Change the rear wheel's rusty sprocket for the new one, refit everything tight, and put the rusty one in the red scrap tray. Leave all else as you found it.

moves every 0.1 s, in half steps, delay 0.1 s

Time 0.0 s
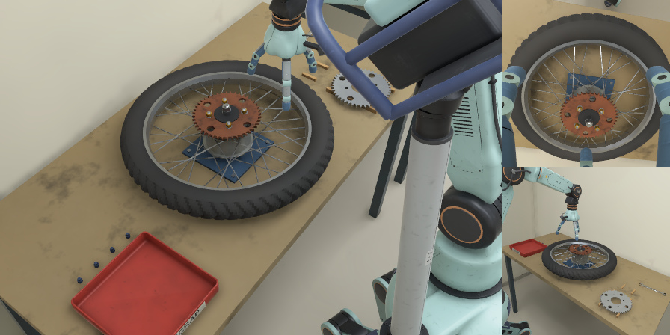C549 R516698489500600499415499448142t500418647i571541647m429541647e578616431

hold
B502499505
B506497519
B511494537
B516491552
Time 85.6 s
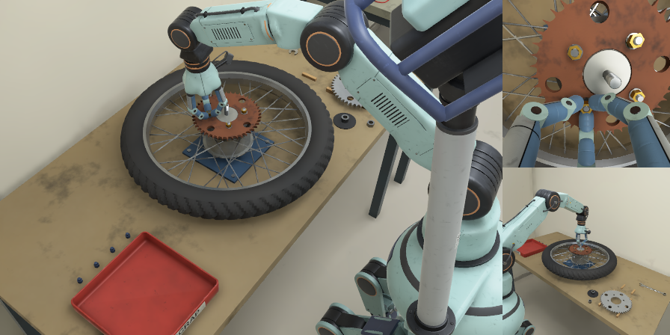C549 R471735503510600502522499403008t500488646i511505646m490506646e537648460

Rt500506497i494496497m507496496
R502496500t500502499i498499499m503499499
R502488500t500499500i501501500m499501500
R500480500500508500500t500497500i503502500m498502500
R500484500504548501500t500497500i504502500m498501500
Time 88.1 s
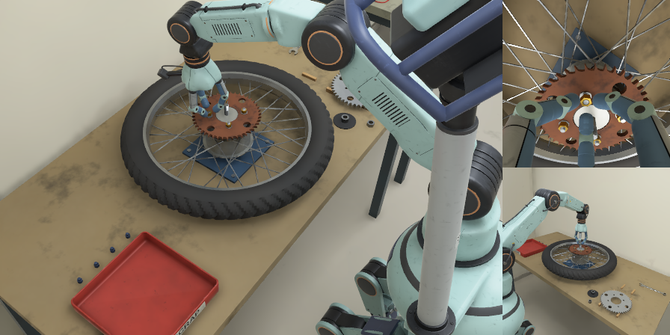C549 R471732503510600501564493577019t500483647i515509647m485509647e537647460

R500500500510616503500
R500500500510614503500
R500502500510606503500
R500508500506566501500
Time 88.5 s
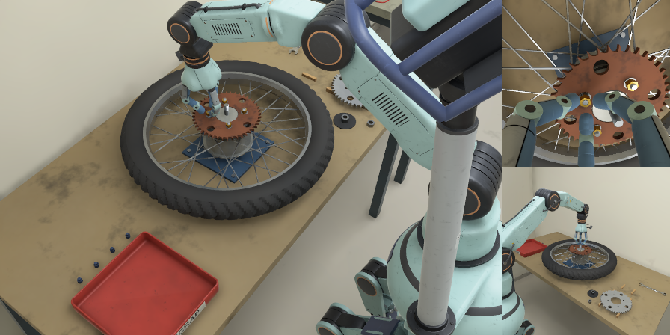C549 R471732503510600501600490499019t500483647i515509647m485509647e537647460

R500514500502522500500
R500514500
R500510500
hold
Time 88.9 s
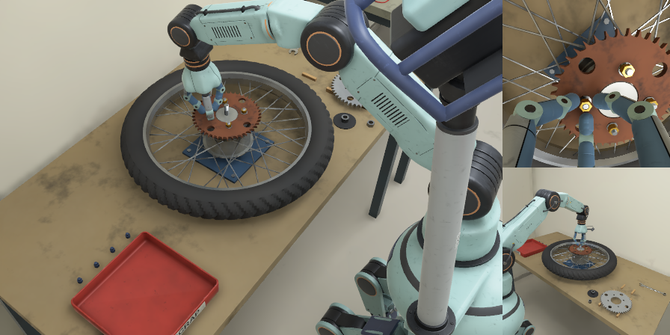C549 R471734503510600501595491470019t500483647i515509647m485509647e537648460

hold
hold
Rt500505500i496497500m505497500
hold
Rt500505500i496497500
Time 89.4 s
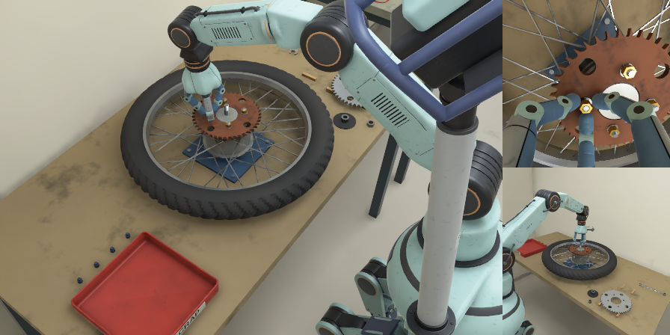C549 R471735503510600501595491470015t500485647i514508647m487508647e537648460

Rt500501500i495497500m505497500
Rt500502499i498499499m502499499
Rt500505497i494497496m506496496
Rt500509496i491495494m510494494
Ri490494494m510494494
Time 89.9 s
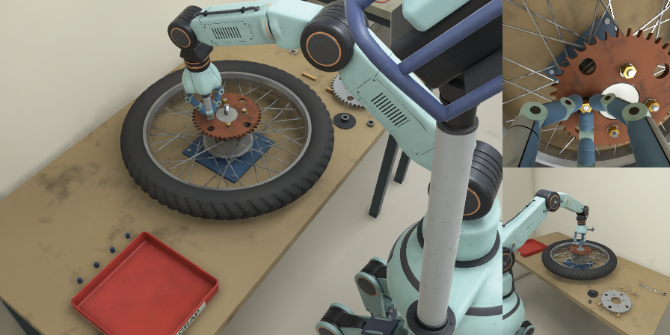C549 R471735503510600501595491470009t500487647i511506647m489506647e537648460

R500500500498474500500
R500500500494428499500
R500500500490396497500
R500500500490388497500i491494495
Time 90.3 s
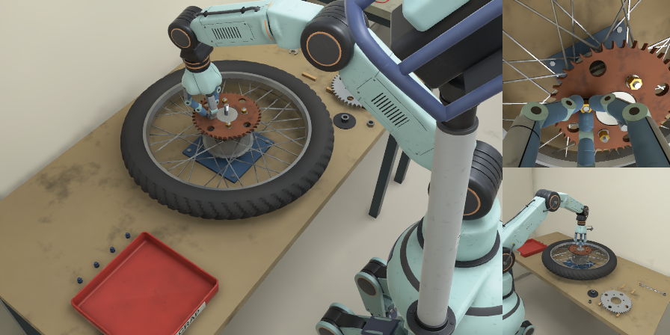C549 R471735503510600501599490506008t500488647i510506646m489506647e537648460

R500500500490386497500
R500500500488384498500
R500500500488384498500
R502498500490384497500
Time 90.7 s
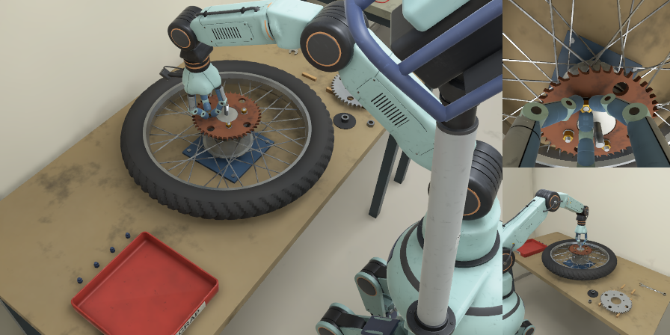C549 R471735503510600501559493580008t500488647i510506646m489506647e537648460

R502498500490386497500
R500500500488386498500
R500500500488384498500
R502498500490384497500
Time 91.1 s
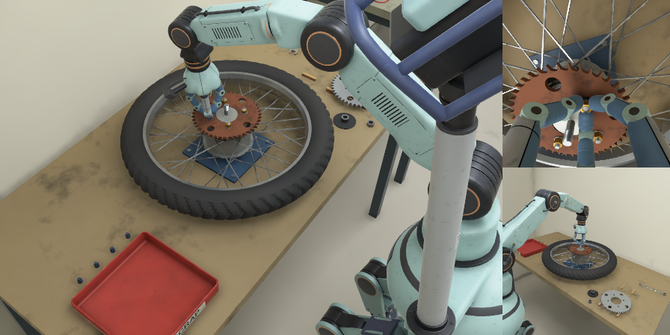C549 R471735503509600501477501597008t500488647i510506646m489506647e537648460

R502498500490384497500
R502500500489384495500
R502500500489386495500
R500498500488384498500
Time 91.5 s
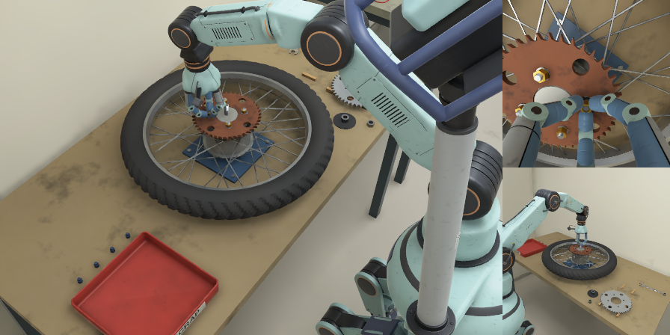C549 R471735503510600502410508543008t500488647i510506646m489506647e537647460

R502498500488386498500i493493495m511495494
R502500500490386497500
R500500500490384497500
R500498500490384497500
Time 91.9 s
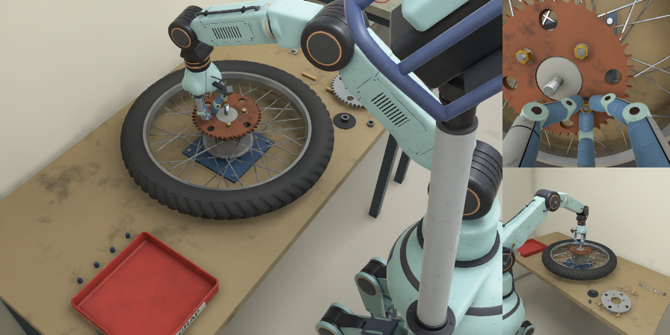C549 R471735503509600501409509459008t500488647i511506646m490506647e537647460

R502498500490384497500
R502500500490386497500
R500500500490384497500
R500500500489386495500
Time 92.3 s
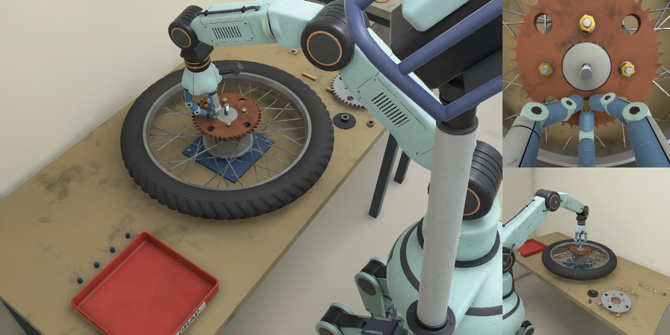C549 R471735503509600501474504404008t500488647i511505646m490506646e537647460

R502498500492412497500
R502496500496458499500t500508496i491495496m509494495
R502494500500488500500
R500492500
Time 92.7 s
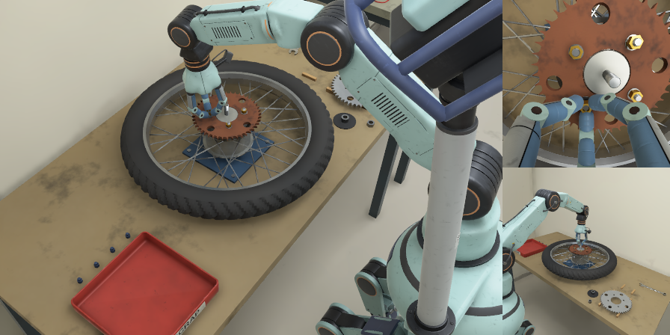C549 R471734503510600501525499403008t500488647i511505646m490506646e537648460

R500490500
R500488500
R500488500
R500490500
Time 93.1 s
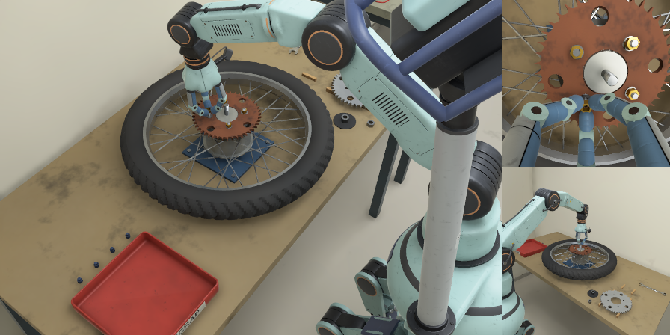C549 R471732503510600502525499403008t500488647i511506647m490506646e537647459

R500494500
R500496500
hold
hold
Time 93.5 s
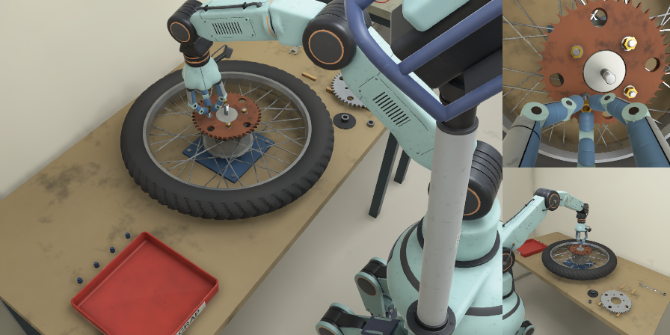C549 R471731503510600502525499403008t500488647i511506647m490506646e538646459

hold
R512484515500514500500
R525470533502534502500
R539472549506562503500
R548482560508586503500
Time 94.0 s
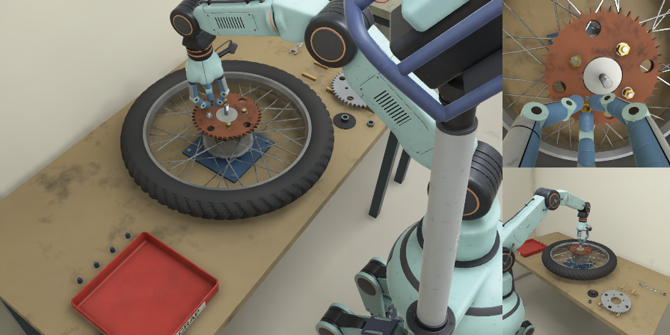C549 R474727507509600502512500401008t500488647i511506647m490506646e540645460

R554490570508602503500
R556496573509606505500
R558498573509608505500
R558498571508606503500
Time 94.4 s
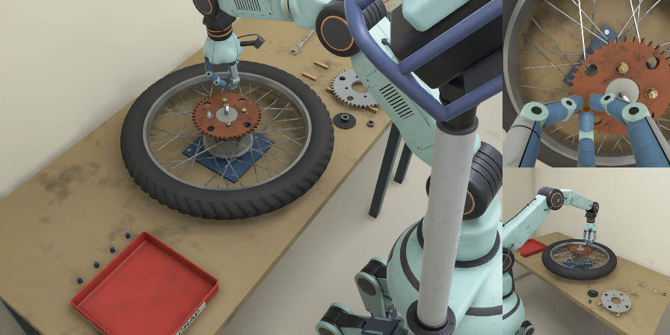C549 R485725521508600501443505418008t500488647i511506647m490506646e545644466

R558500573508608503500
R556502571506608503500
R556500571506606503500
R558500571506606503500
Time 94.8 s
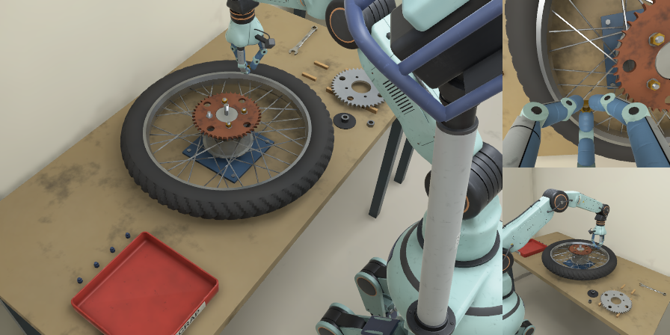C549 R497725537506600501401506486008t500488647i511506647m490506646e551645473

R558500571506606503500
R558500573506606503500
R556500573506606503500
R556502571506606503500
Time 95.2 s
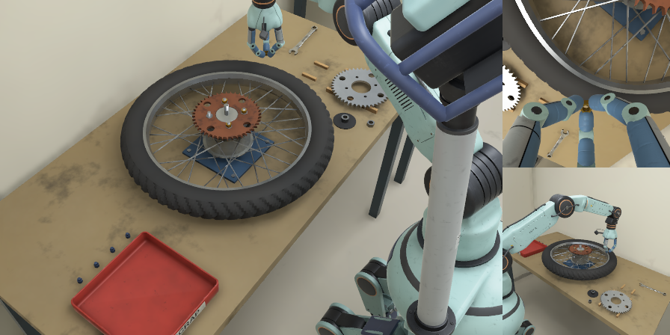C549 R510725553505600500422503562008t500488647i511506647m490506646e555650482

R555512569504606503500
R553526568504604503500
R543550555504602503500
R531570540504598503500
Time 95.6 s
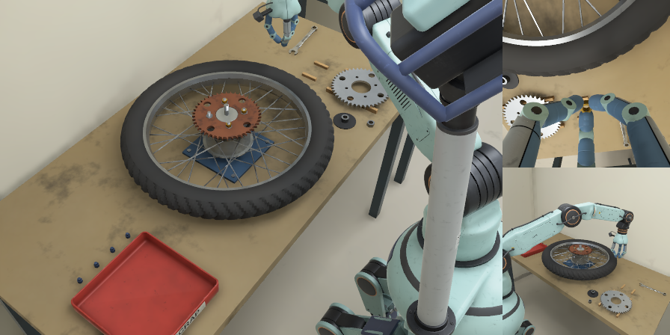C549 R522727569503600500490500600008t500488647i511506647m490506646e560660492

R520580528502596502500
R513584519503594504500
R510582513503592504500
R509574511502584502500i491495495m508494495
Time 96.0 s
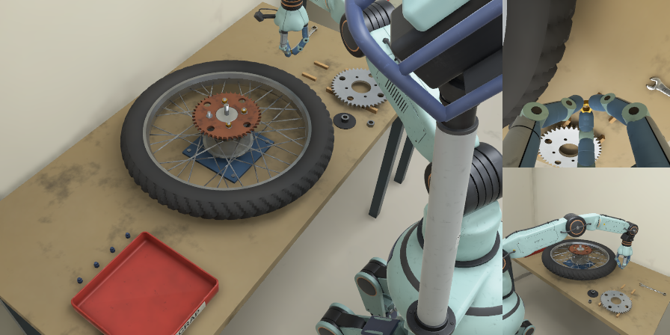C549 R527744576501600500560499580008t500488647i511506647m490506646e562670497

R508566511500562502500
R505562509500538502500
R505554505502518502500
R503548504502506500500
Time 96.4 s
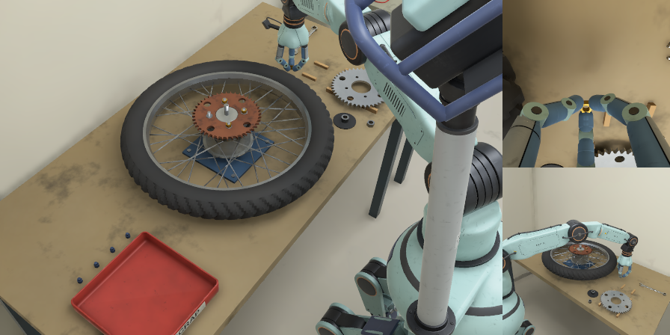C549 R528759578500600500590500543008t500488647i510506646m489506647e563678500

R502536502
R500526500
R500512500
hold
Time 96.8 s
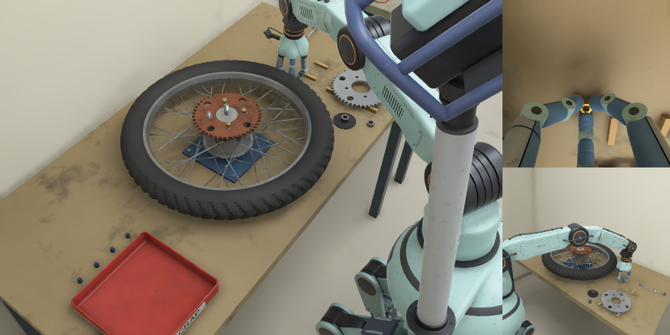C549 R529768578500600500591500541008t500488647i510506646m489506647e562682501

hold
Rt500504498i495497498m505497498
Rt500499500i499500500m501500500
Rt500498500i502501500m498501500
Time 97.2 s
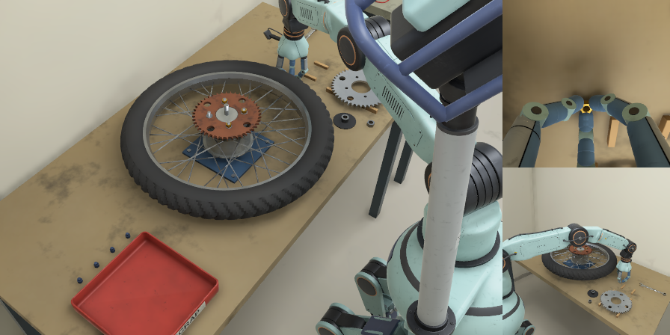C549 R529768578500600500591500541009t500488646i511506647m489506647e562682501

Rt500496500i504502500m496502500
Rt500496500i504502500m496502500
hold
Rt500497500i503502500m497502500
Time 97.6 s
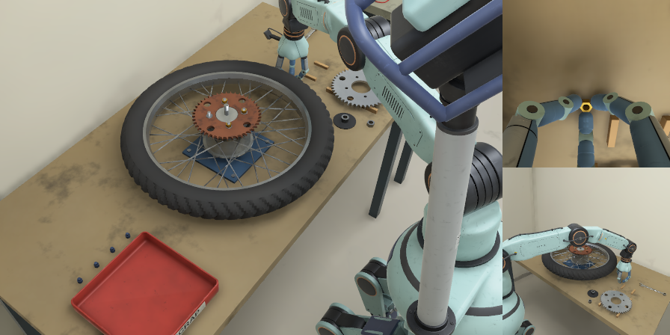C549 R529768578500600501591500541015t500485646i513508646m487507646e562682501

Rt500497500
R500486500t500497501m497502501
R500460500i502501501
R500430500t500500501m499501501
R500408500t500501500i500500501m501500500
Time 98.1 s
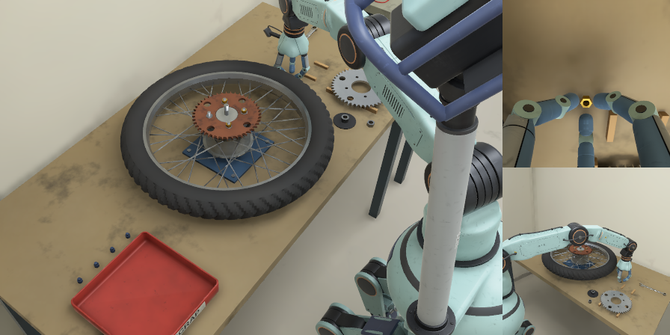C549 R529764578500600500591500541021t500481647i516509646m484509647e563680501

R500394500i499500500
R500388498
R499388494498502500500
R497388490498504500500
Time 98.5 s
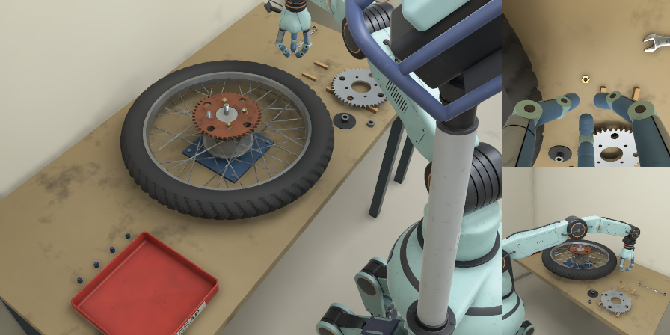C549 R529742578500600501591500541020t500482647i516510647m484509647e564671499

R484412472500510500500
R468454442500520502500
R459484417499526504500
R453498403499528504500
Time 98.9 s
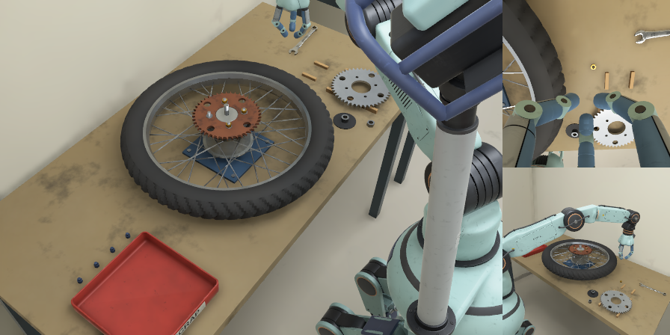C549 R525724572499600501594501533020t500482647i515510647m484509647e563659493

R451504400499528504500
R450508398499528504500
R450508398496528503500
R451508400496526503500
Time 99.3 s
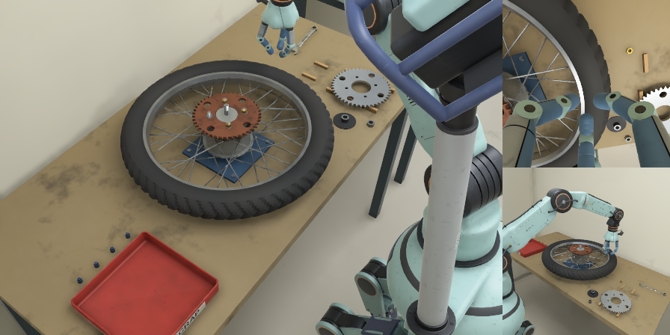C549 R515724549496600501599504512020t500482647i515510647m484509647e561641477

R449508402497526504500
R451508404497526504500
R453506405497526504500
R459506415497528504500
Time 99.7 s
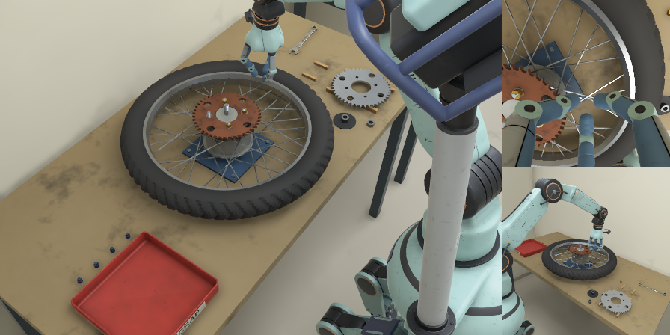C549 R504726527494600500599506491020t500482647i515510647m484509647e560632465

R464506428497526504500
R470508439496520503500
R476510453498512502500
R484516470
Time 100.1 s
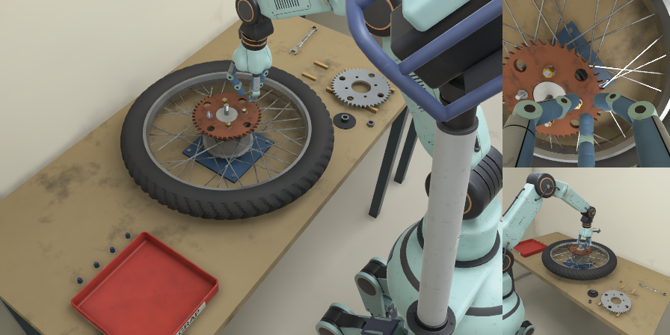C549 R496727511491600499596508473020t500482647i515510647m484509647e559628458

R492516485500498500500
R497512494
hold
hold
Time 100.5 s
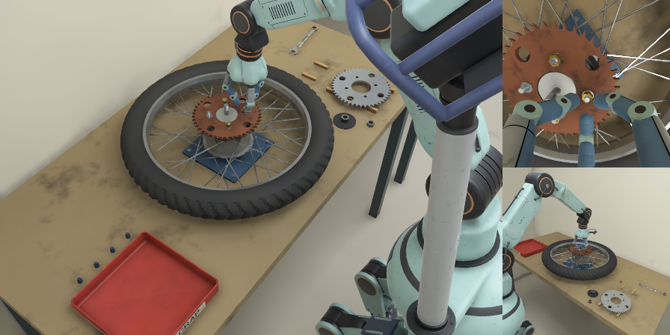C549 R494731506491600499596508472020t500482647i515510647m484509647e558628456

R500512502i500499500
R500524502
R500526500
R500520500
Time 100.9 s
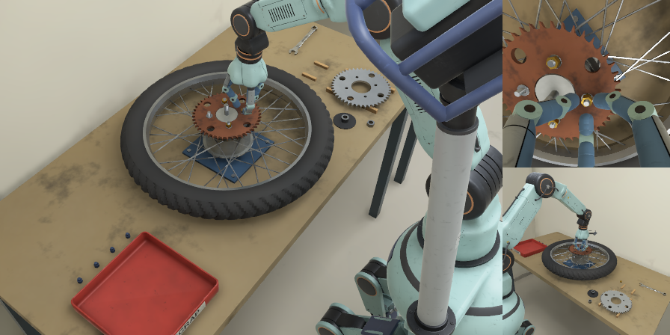C549 R494733506491600499596508472020t500482647i515509647m484509647e557629457

R500510500
hold
hold
Rt500505500i496498500m505498500
hold
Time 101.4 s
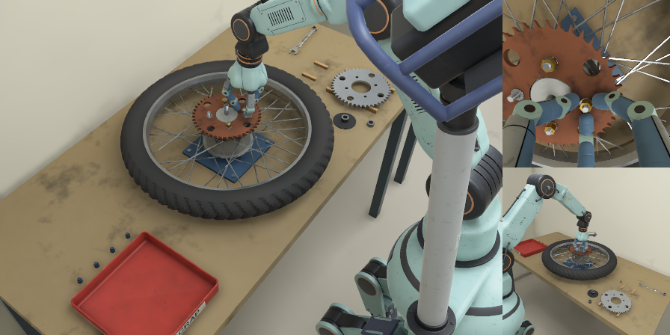C549 R494735506491600499596509472019t500482647i515508646m484509647e556629458

Rt500505500m504497500
Rt500503500i496498500m504497500
Rt500502499i498499499m502499499
Rt500506497i493496497m507496496
Rt500510494i489494493m512493492
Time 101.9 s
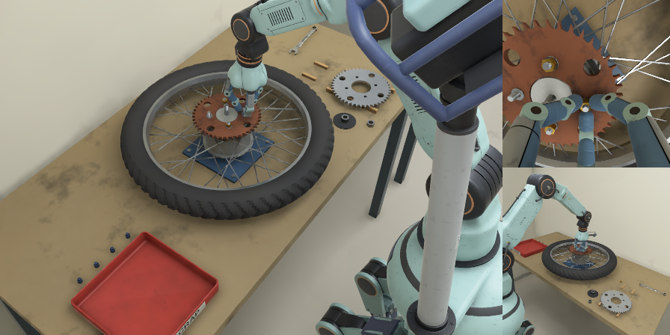C549 R494735506491600499596509472011t500486647i511506647m489507647e556629458

R500504500t500511494i487493492m513492492
R500504500502474500500i488493493
R500502500506428501500
R500502500508398501500m512493493
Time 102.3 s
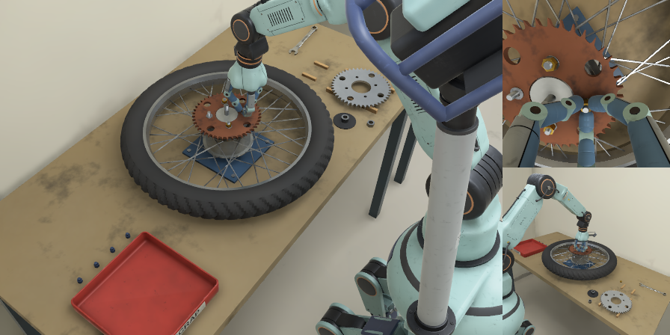C549 R494736506491600499597509479008t500488646i510506645m490506646e556629458

R500502500510386501500m513495493
R500502500510386501500
R500502500510386501500i490491493m514497493
R500502500510386501500
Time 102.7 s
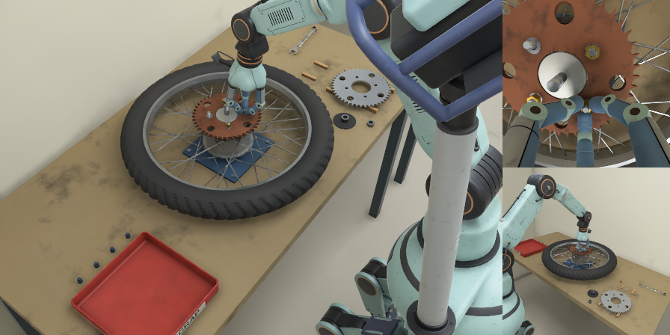C549 R494736506490600499582509557008t500488646i509507645m489505645e556629458

R500502500510384501500
R500502500510384501500
R500502500510386501500
R500502500512386500500
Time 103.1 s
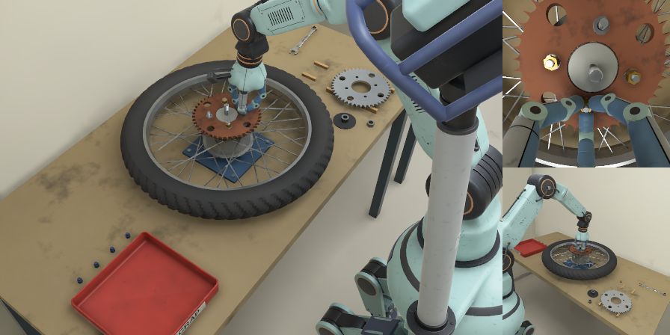C549 R494736506490600499510502599008t500488646i510506646m490506645e556630458

R500502500512386500500
R500502500510386501500
R500502500510386501500
R500502500510386501500
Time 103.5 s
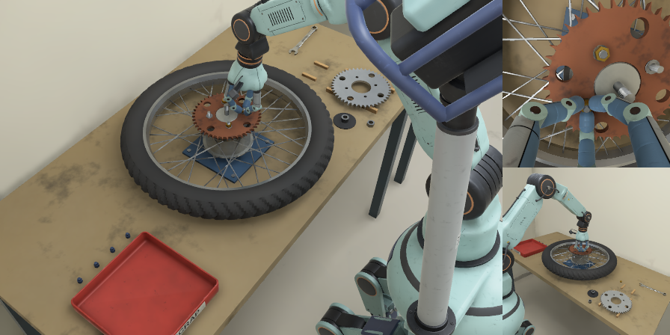C549 R494736506490600499431494572008t500489645i511506646m490507645e557629458

R500502500510386501500
R500502500512384500500
R500502500512386500500t500508496i488490492m512494493
R500502500510386501500
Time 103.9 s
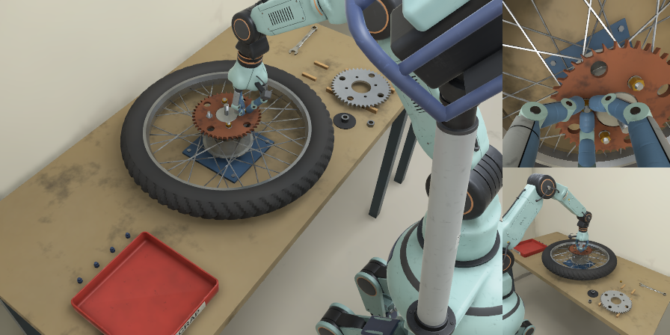C549 R494736506490600499401490494008t500489645i511506646m490507646e557629458

R500502500510388499500
R500502500510386501500
R500502498510386501500
R500502500512386500500
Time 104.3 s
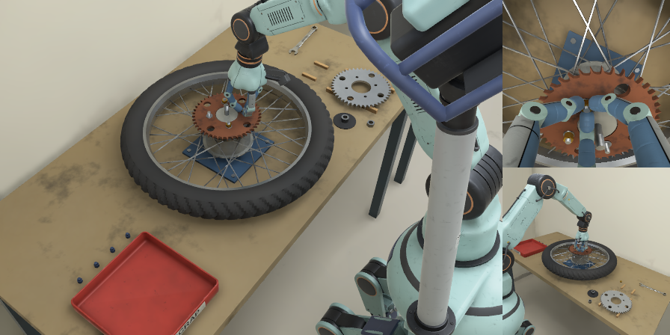C549 R494736506491600498440493420008t500489645i510506646m490507646e556630458

R500502500512386500500
R502500500508412501500
R502502500502460500500
R500502500500490500500
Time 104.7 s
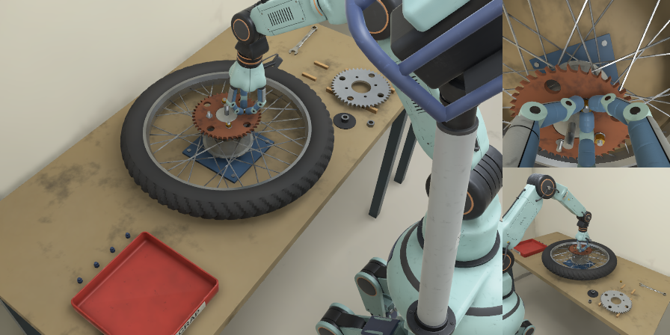C549 R494735506490600499515500401008t500488645i510506645m490507646e557629458

hold
hold
R500500500t500504498i494496497m507497497
R500498500t500501500i499500500m501500500
R500490500t500498500i502501500m498501500
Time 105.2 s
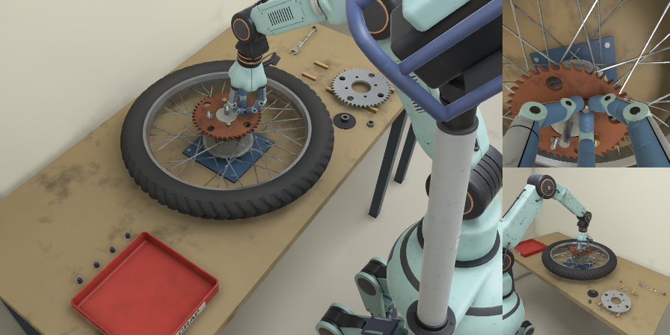C549 R494735506490600499519500402008t500488646i510506645m489506646e557629458

R500482500500508500500t500497500i502501500m498501500
R500484500496548501500
R500494500492592499500i502501500m498501500
R500500500490612499500t500498500i502501500m498501500
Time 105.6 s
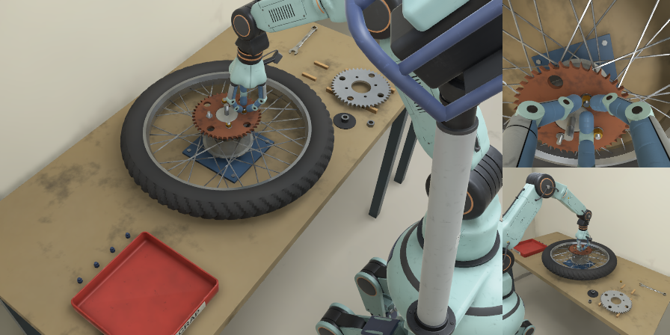C549 R494733506490600499504499400013t500485646i512507646m488507646e557628457

R500500500490614499500i502501501
R500500500490612499500t500498501i502501501
R500500500488614500500
R500500500488614500500m499500500
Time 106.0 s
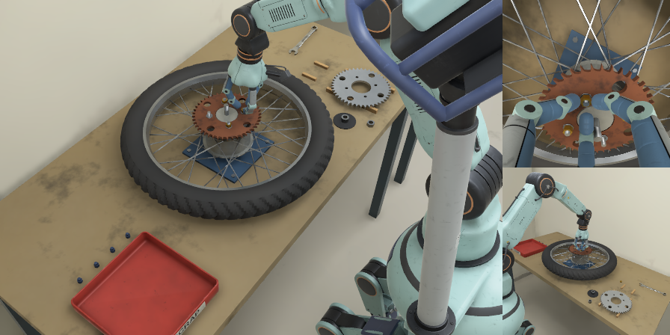C549 R494733506491600499427493432017t500483646i514508646m486508646e557628457

R500500500490614499500
R500500500490616499500
R500500500490614499500
R500500500490614499500
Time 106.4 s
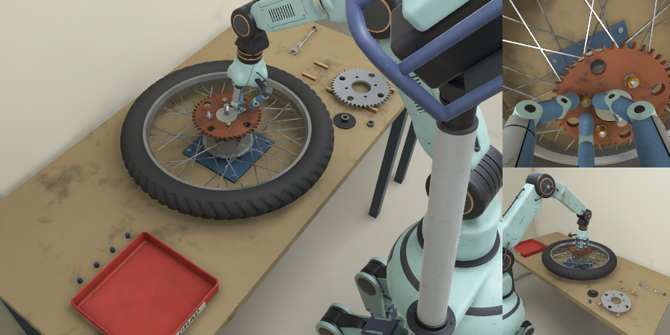C549 R494733506491600499401491512019t500482647i515508646m485508646e557628457

R500500500490612499500
R500500500488616500500
R500500500488616502500
R500500502490616499500
